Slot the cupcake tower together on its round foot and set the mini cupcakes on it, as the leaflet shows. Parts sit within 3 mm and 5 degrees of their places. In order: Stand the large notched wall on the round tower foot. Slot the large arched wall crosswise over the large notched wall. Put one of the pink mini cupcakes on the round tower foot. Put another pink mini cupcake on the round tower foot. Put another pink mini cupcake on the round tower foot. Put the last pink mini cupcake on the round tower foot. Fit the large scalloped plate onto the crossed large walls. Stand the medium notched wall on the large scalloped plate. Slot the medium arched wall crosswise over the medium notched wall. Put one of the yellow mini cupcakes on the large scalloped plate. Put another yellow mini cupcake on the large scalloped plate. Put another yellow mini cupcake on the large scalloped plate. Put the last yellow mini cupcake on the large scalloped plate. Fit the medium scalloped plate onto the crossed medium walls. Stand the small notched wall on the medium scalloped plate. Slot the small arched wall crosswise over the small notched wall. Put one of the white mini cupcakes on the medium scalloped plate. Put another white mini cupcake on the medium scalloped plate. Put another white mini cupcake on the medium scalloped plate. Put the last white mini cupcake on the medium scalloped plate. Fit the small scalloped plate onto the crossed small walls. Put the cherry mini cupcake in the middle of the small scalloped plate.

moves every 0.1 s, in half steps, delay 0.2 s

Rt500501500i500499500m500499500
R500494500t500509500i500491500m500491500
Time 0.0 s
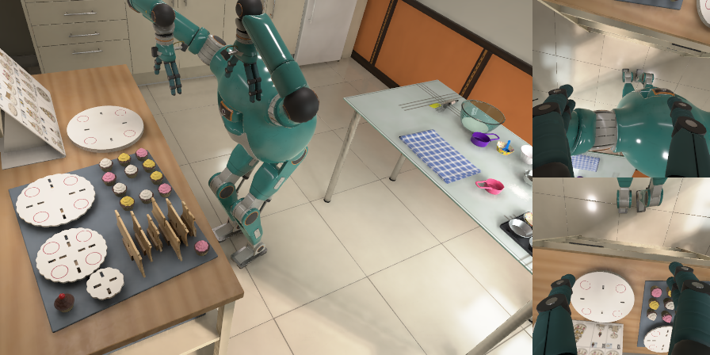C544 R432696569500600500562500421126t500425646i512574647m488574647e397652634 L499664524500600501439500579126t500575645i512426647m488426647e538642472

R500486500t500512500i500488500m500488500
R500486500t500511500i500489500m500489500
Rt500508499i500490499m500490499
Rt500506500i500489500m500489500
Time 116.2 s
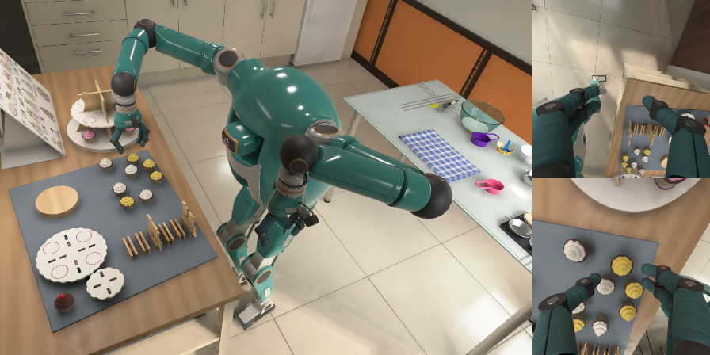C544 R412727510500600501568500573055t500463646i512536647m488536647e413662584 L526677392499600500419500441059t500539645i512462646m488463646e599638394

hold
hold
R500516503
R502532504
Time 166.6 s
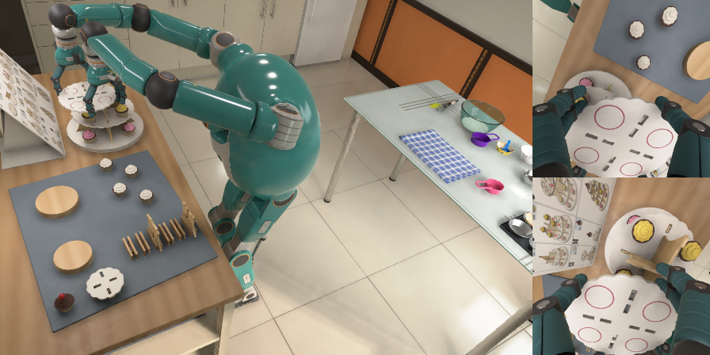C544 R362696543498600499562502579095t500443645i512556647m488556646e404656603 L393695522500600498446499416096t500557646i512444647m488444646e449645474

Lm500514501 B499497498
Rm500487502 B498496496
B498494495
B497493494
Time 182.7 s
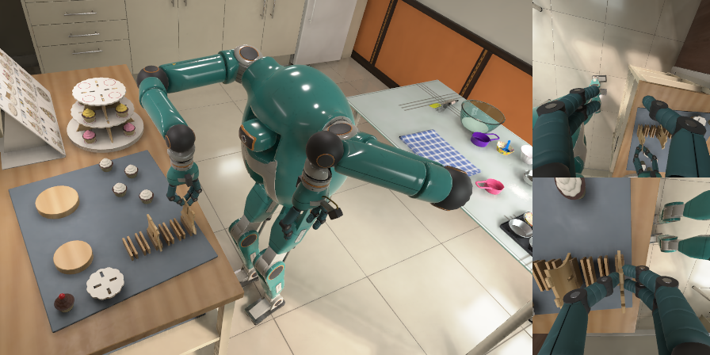C544 R466720451504600502583496556001t500491645i512509646m488509647e432666518 L540678399500600500419500441059t500539645i512462647m488462646e612638401

R435460576
R431468580503502500500
R432468582502504501500
R432466582
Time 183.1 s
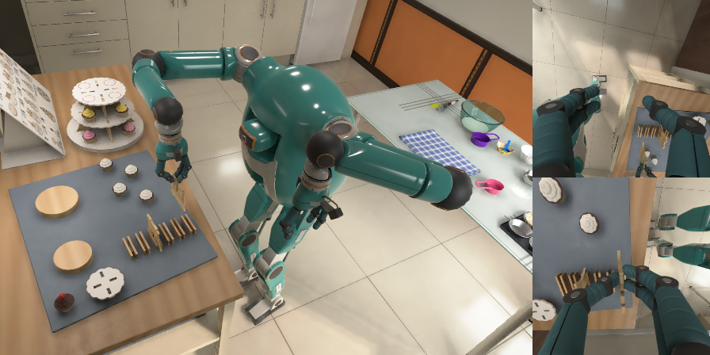C544 R455709463504600502583495555001t500491645i512509646m488509647e425660531 L540678399500600500419500441059t500539645i512462647m488462646e612638401

R431468583
R431468580501502498500
R432468579
R431466580502502501500e505476585
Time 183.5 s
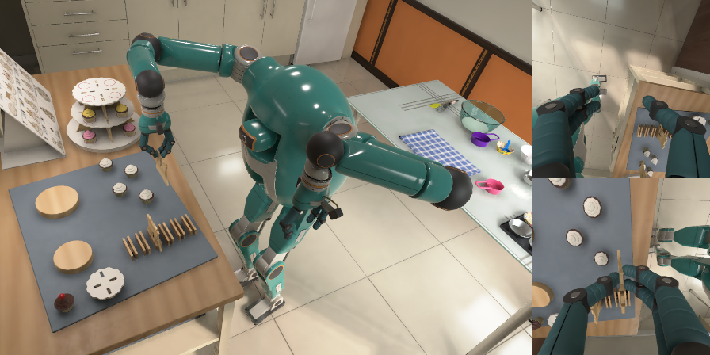C544 R440702481504600502584496554001t500491645i512509646m488509647e421656552 L540678399500600500419500441059t500539645i512462647m488462646e612638401

R432466582502502501500
R431466583500504500500
R431468580
R431468580502502501500
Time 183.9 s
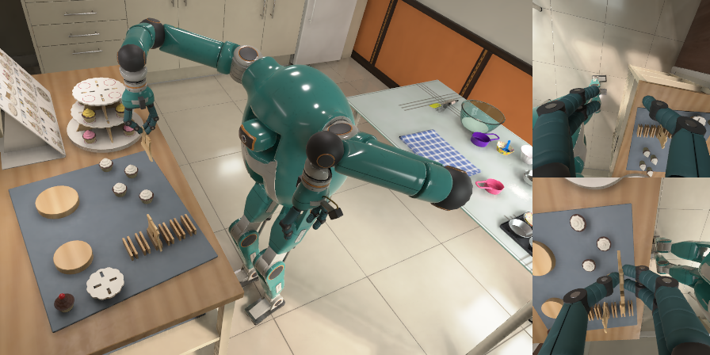C544 R425695499504600503585495552001t500491645i512509646m488509647e422652570 L540678399500600500419500441059t500539645i512462647m488462646e612638401

R431466580502502501500
R432468582
R432468582502502501500
R431468580502504501500
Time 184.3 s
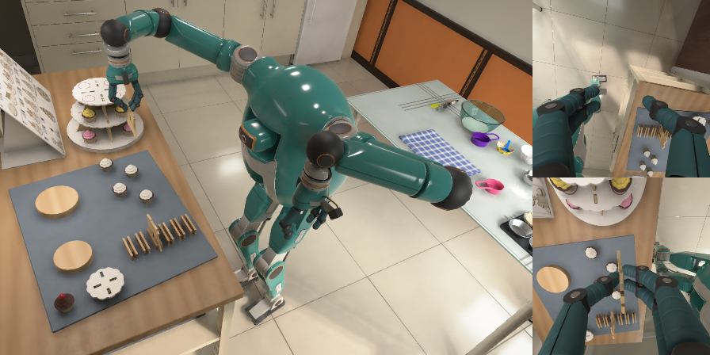C544 R410688516504600502586495551001t500491645i512509646m488509647e425649585 L540678399500600500419500441059t500539645i512462647m488462646e612638401

R432466579e519482531
R432466582e518476525
R432466582500502500500e513480516
R431468580e506488505
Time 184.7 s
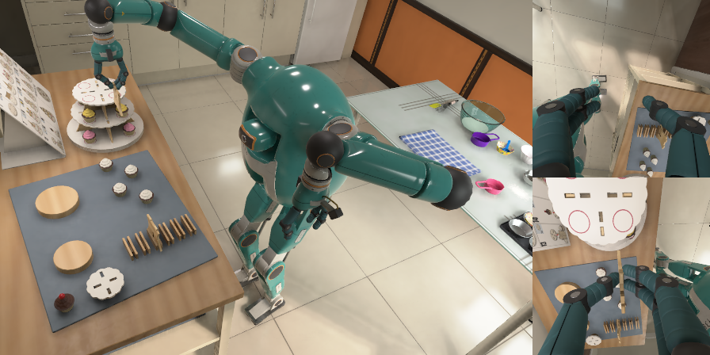C544 R396681534504600503587495549001t500491645i512509646m488509647e429647593 L540678399500600500419500441059t500539645i512462647m488462646e612638401

R432474579502502501500e503488500
R439494574502502501500e503488500
R448518563
R467532540502502501500
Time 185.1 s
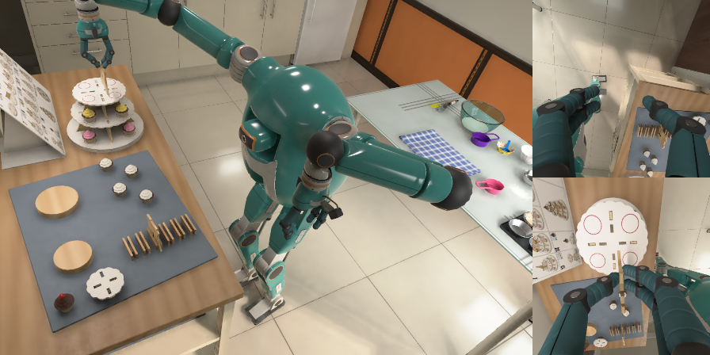C544 R381674551505600502588495548001t500491645i512509646m488509647e431643595 L540678399500600500419500441059t500539645i512462647m488462646e612638401

R484546516
R496528502
R500508500
hold
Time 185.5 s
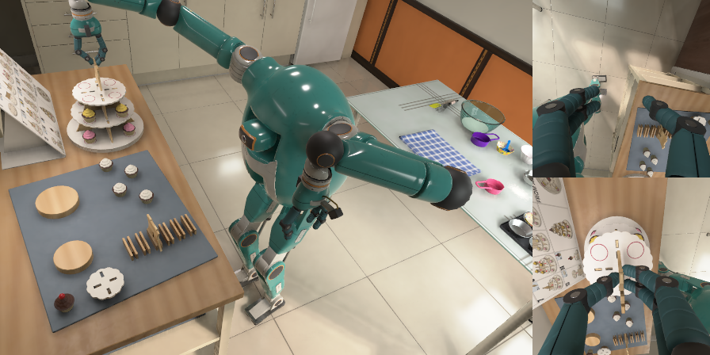C544 R374679560505600503588494547001t500491645i512509646m488509647e431644596 L540678399500600500419500441059t500539645i512462647m488462646e612638401

hold
R498510496498500499500
R497518495498500496500
R498518496498500496500
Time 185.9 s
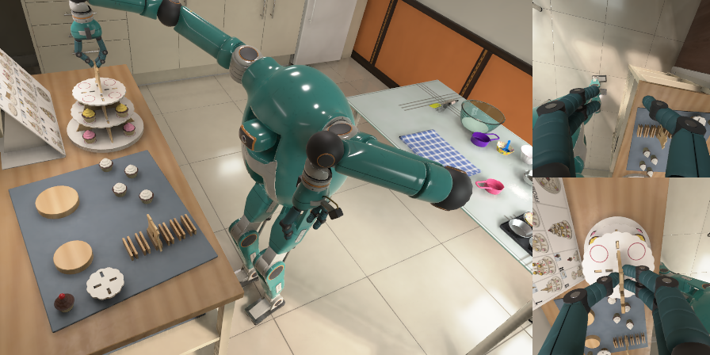C544 R373681560505600503588494547001t500491645i512509646m488509647e431644596 L540678399500600500419500441059t500539645i512462647m488462646e612638401

R500514497
R500512500
R500512500
R500508500
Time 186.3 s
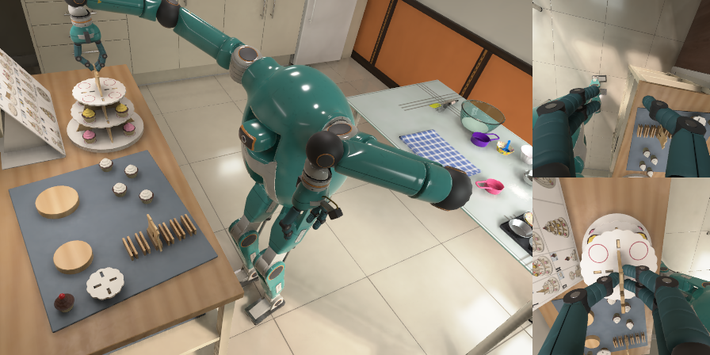C544 R373685559507600502588493547001t500491645i512509646m488509647e431646596 L540678399500600500419500441059t500539645i512462647m488462646e612638401

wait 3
Rt500512495i500491496m500490496
Rt500504499i500497499m500496499
Rt500499500i500501500m500501500
Rt500498500i500502500m500502500
Rt500497500i500503500m500503500
Rt500496500i500504500m500504500
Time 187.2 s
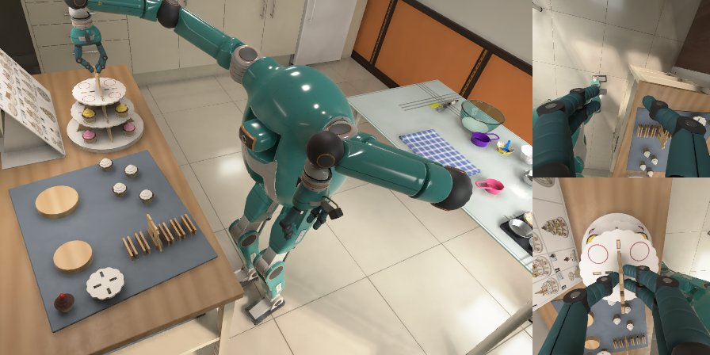C544 R373686559507600502588493547002t500490646i512510647m488510647e431646596 L540678399500600500419500441059t500539645i512462647m488462646e612638401

Rt500495500i500504500m500504500
R502498501
hold
hold
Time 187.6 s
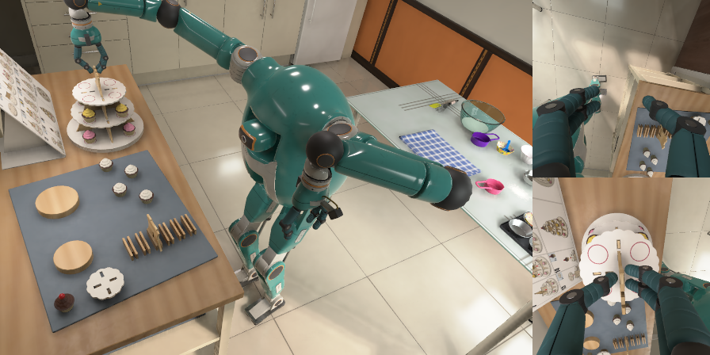C544 R373686559507600502588493547011t500486646i512514646m488513647e431646596 L540678399500600500419500441059t500539645i512462647m488462646e612638401

hold
hold
R500476500
R502452494
R516446472
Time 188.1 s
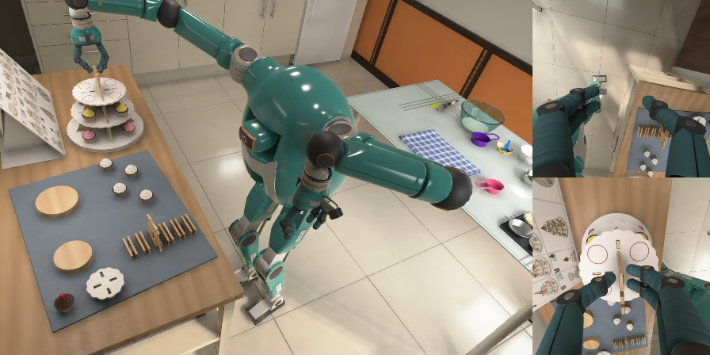C544 R373686560507600502588493547014t500484646i512515647m488515647e431646597 L540678399500600500419500441059t500539645i512462647m488462646e612638401

R530460445500498500500
R543486424
R550514412500498500500
R551528410500498500500
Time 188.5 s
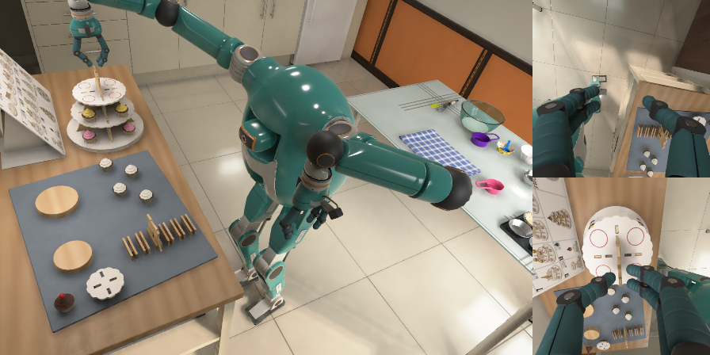C544 R377676552507600502588493548014t500484646i512515647m488515647e430643593 L540678399500600500419500441059t500539645i512462647m488462646e612638401

R552530408500498500500e491504480
R552528408500498500500e487502469
R551528407498498499500e485504462
R551530407498498499500
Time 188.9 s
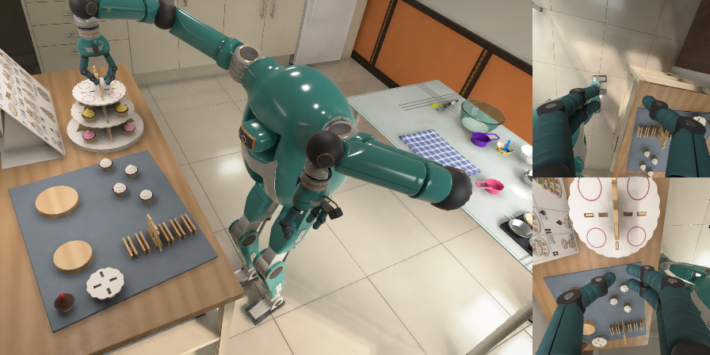C544 R389682532506600503587494549014t500484646i512515647m488515647e428644589 L540678399500600500419500441059t500539645i512462647m488462646e612638401

R551530410500498500500
R551526410499496502500
R550526409
R552528408
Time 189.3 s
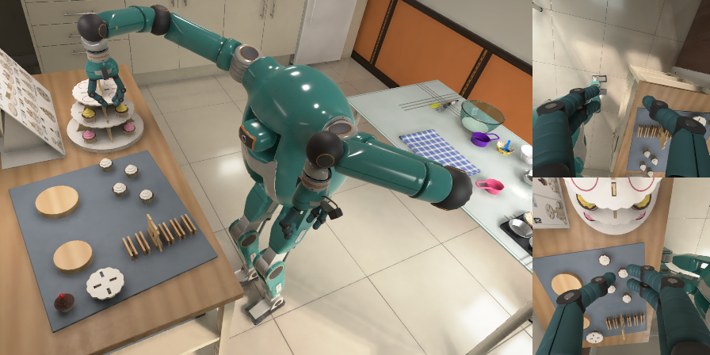C544 R400688513506600503586494550014t500484646i512515647m488515647e425646580 L540678399500600500419500441059t500539645i512462647m488462646e612638401

R552530408500498500500
R551530410
R551528407498498499500
R551528407498498499500
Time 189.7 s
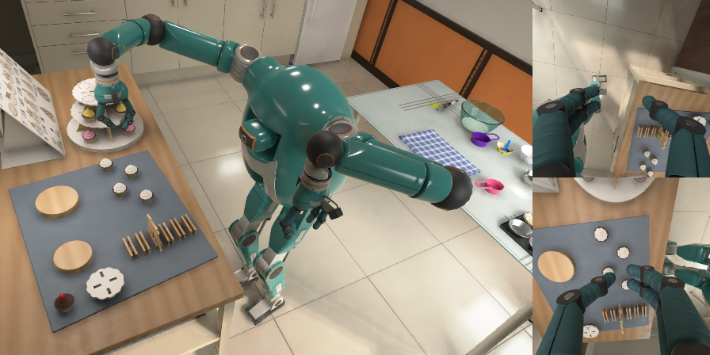C544 R411694493505600503585494552014t500484646i512515647m488515647e422649566 L540678399500600500419500441059t500539645i512462647m488462646e612638401

R552528408499496502500
R552528408
R551528410
R551530410500498500500
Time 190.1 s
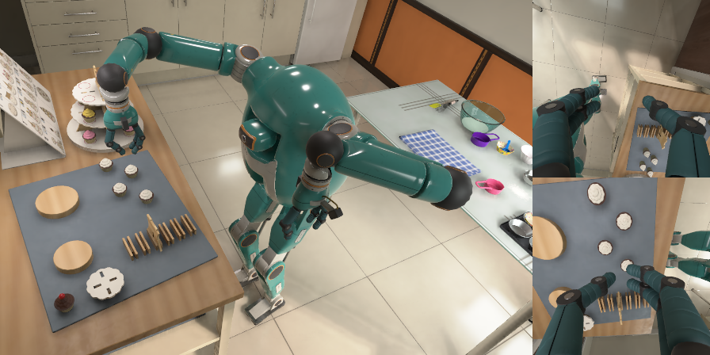C544 R422700473505600502584495554014t500484646i512515647m488515647e422652548 L540678399500600500419500441059t500539645i512462647m488462646e612638401

R551528410
R552528408499498502500
R551530410499498502500
R546538416499496502500
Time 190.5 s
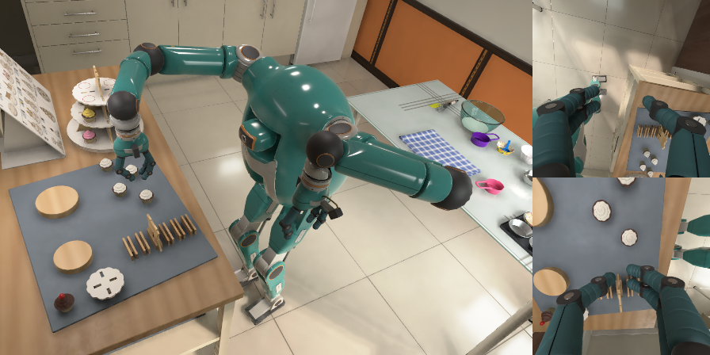C544 R433706453505600503584494554014t500484646i512515647m488515647e427655529 L540678399500600500419500441059t500539645i512462647m488462646e612638401

R542544428
R526548456
R511544481
R501526496
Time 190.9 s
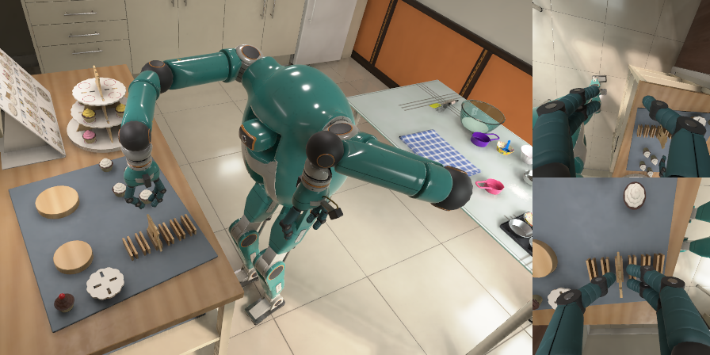C544 R442713438504600503583495556014t500484646i512515647m488515647e436659511 L540678399500600500419500441059t500539645i512462647m488462646e612638401

hold
hold
hold
R501514498
R501528498501498498500
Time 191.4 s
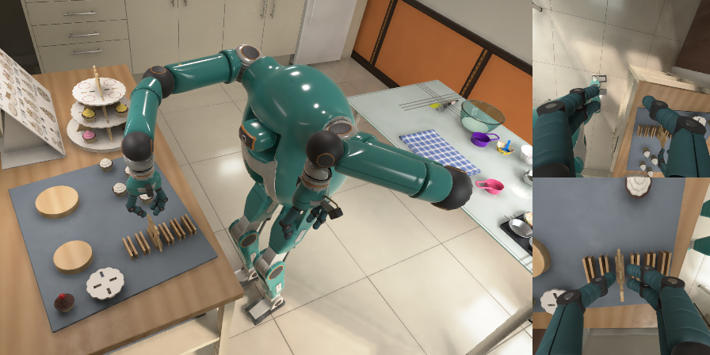C544 R443719436504600503583495556014t500484646i512515647m488515647e438662509 L540678399500600500419500441059t500539645i512462647m488462646e612638401

R500532500
R498526499
R500516500
hold
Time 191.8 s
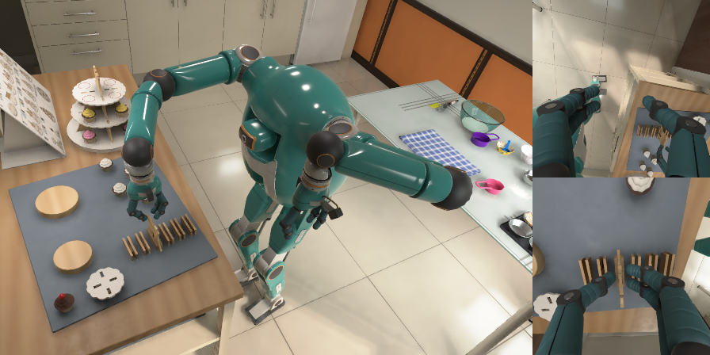C544 R444724435505600503582494557014t500484646i512515647m488515647e438664509 L540678399500600500419500441059t500539645i512462647m488462646e612638401

hold
Rt500505500i500496500m500495500
Rt500506500i500495500m500494500
Rt500506500i500495500m500494500
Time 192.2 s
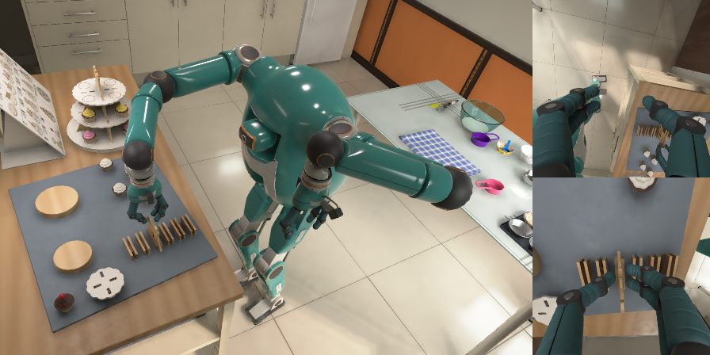C544 R444726435505600503582494557014t500484646i512515647m488515647e438665509 L540678399500600500419500441059t500539645i512462647m488462646e612638401

Rt500506500i500495500m500494500
Rt500504500i500495500m500494500
Rt500502499i500499500m500498499
Rt500508496i500495498m500494497
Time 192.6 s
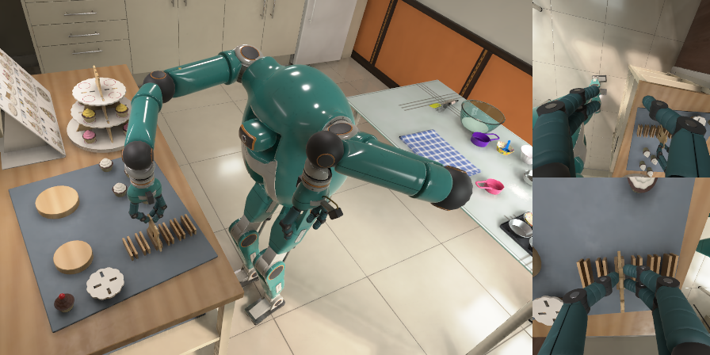C544 R444726435505600503582494557003t500490646i512510647m488509648e438665509 L540678399500600500419500441059t500539645i512462647m488462646e612638401

Rt500514492i500491495m500490494
Rt500517491i500488494m500487493
Rm500487494
hold
hold
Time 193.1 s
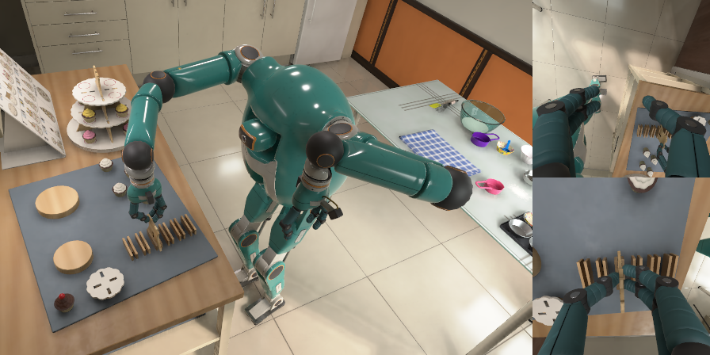C544 R443726435505600503582494557001t500491645i512509646m488509647e438665509 L540678399500600500419500441059t500539645i512462647m488462646e612638401

R500472500
R500442500
R500414500
R500402500
R500392500
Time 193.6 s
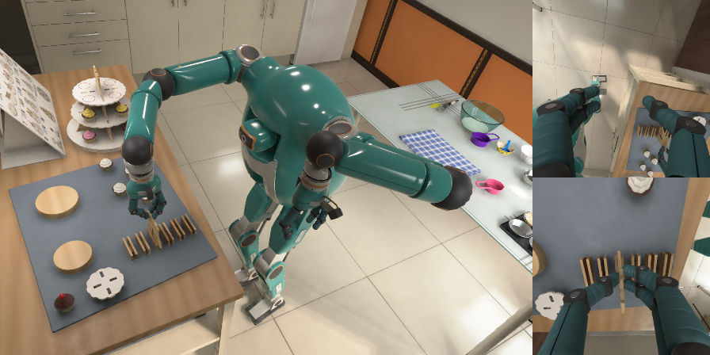C544 R443722435505600503582494557001t500491645i512509646m488509647e438662509 L540678399500600500419500441059t500539645i512462647m488462646e612638401

R497394503
R490402518500506500500
R482418537500514500500
R471440559500524500500
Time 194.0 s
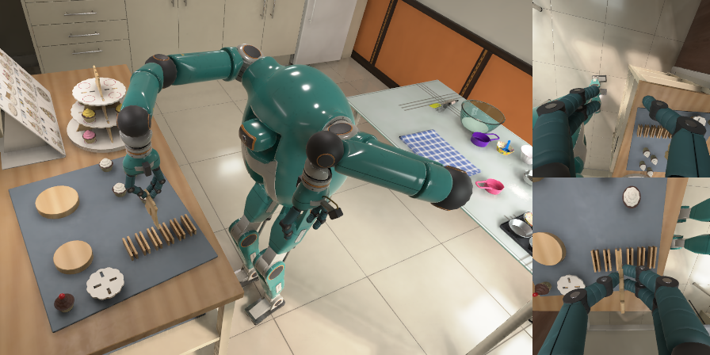C544 R443698436504600503582495557001t500491645i512509646m488509647e440650508 L540678399500600500419500441059t500539645i512462647m488462646e612638401

R462460575500532500500e458472572
R457472584500536500500e460466586
R456476588501538498500e464468590
R456476591501538498500
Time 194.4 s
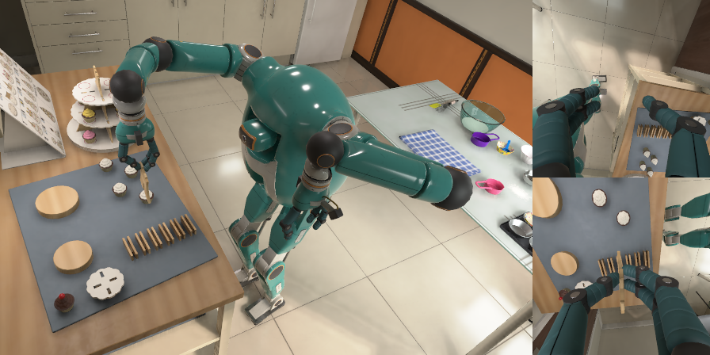C544 R437684447504600502590495542001t500491645i512509646m488509647e434643519 L540678399500600500419500441059t500539645i512462647m488462646e612638401

R456480588501536498500
R454476587500536500500
R456476588501538498500
R456476591501538498500
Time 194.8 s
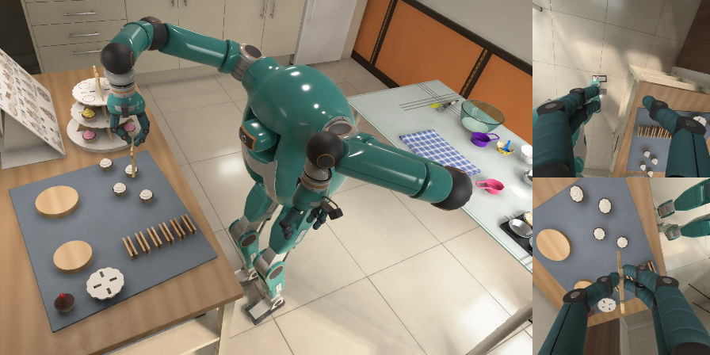C544 R428679466505600500599495516001t500491645i512509646m488509647e427638539 L540678399500600500419500441059t500539645i512462647m488462646e612638401

R454478589503536500500
R454478589502536501500
R456478588500538500500
R456476588500538500500
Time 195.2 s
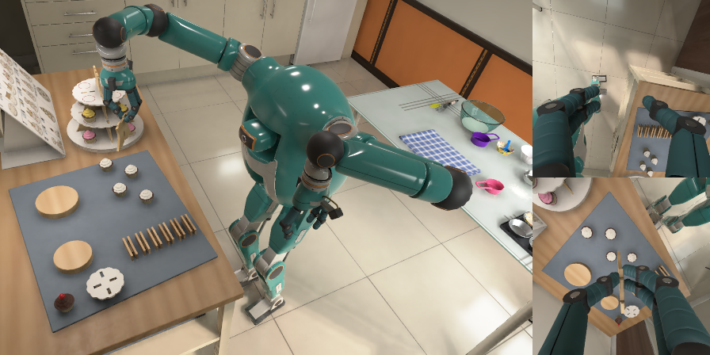C544 R418674485505600499599495488001t500491645i512509646m488509647e425636557 L540678399500600500419500441059t500539645i512462647m488462646e612638401

R456476588501536498500
R454476589501536498500
R454478589500536500500
R454478589502538501500
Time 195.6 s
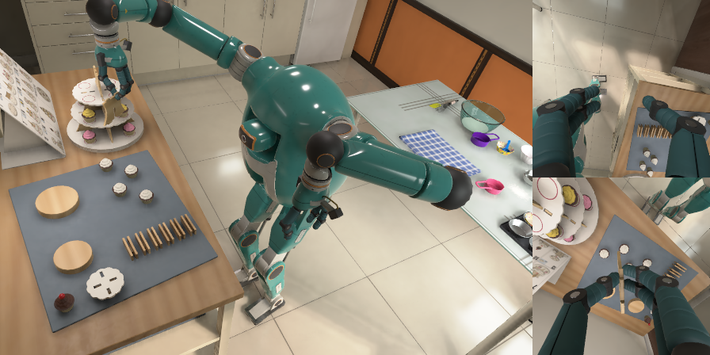C544 R409669504505600498592495461001t500491645i512509646m488509647e427635573 L540678399500600500419500441059t500539645i512462647m488462646e612638401

R456478588502538501500
R456476588502536501500
R457476586500536500500
R461480579500532500500e514492533
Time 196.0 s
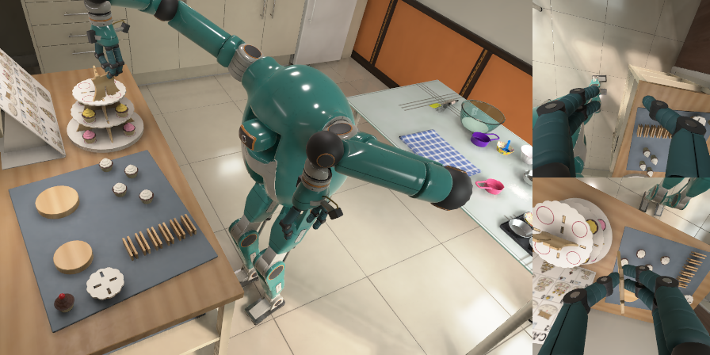C544 R399664523504600497578495437001t500491645i512509646m488509647e430635586 L540678399500600500419500441059t500539645i512462647m488462646e612638401

R468484564500526500500
R482490537502516501500
hold
hold
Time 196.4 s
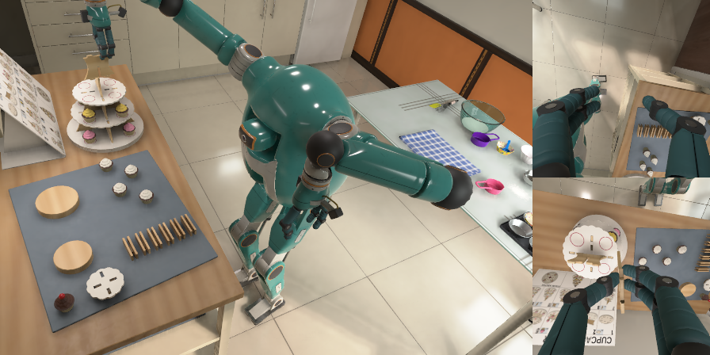C544 R391660539503600496563495422001t500491645i512509646m488509647e434634593 L540678399500600500419500441059t500539645i512462647m488462646e612638401

hold
Rt500515493i500487494 B501500499
R500500500 B508499489
B519497472
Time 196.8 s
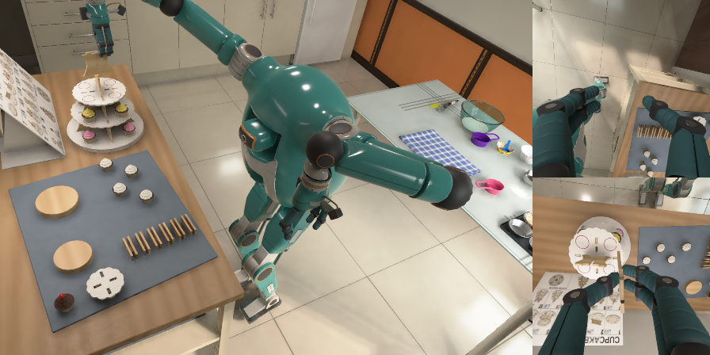C544 R390659542503600496559495419001t500491645i512509646m488509647e434634593 L540678399500600500419500441059t500539645i512462647m488462646e612638401

B529496457
B533495452
B528496460
B515498478
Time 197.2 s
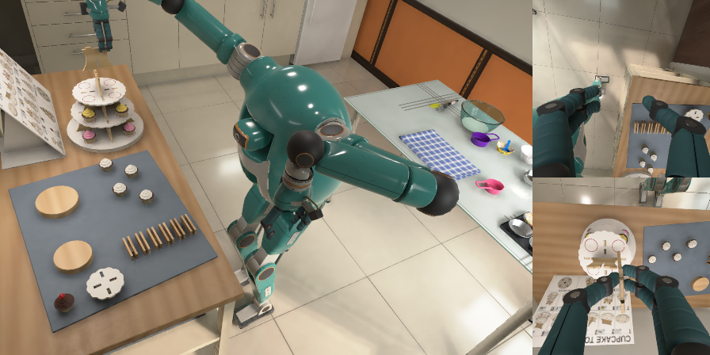C544 R386659550502600496553496415001t500491645i512509646m488508647e433634598 L526678397499600500415499447059t500539645i512462647m488462646e598638393

hold
hold
R507496501500500500500
hold
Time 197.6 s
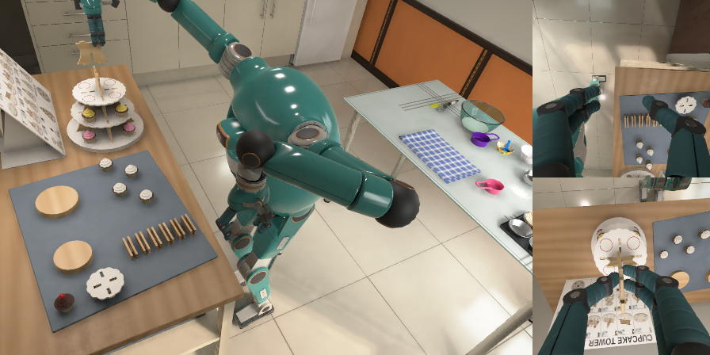C544 R381660558502600496546495411001t500491645i512509646m488508647e433634603 L508678395500600500411500454059t500539645i512462647m488462646e580638386

hold
hold
R502498501
hold
